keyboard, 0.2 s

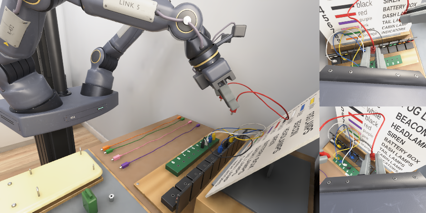R 191 117 382, 63 77 -1, -2 0 -100, 11. L 212 119 513, 32 77 -55, -87 0 -50, 11. Base. Camera 382, 2 34 94, 100 -7 0

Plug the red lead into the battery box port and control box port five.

R> d14 f23 w6 e2 l4 x11 L> a8 f32 s15 k3 q3 l2 x11
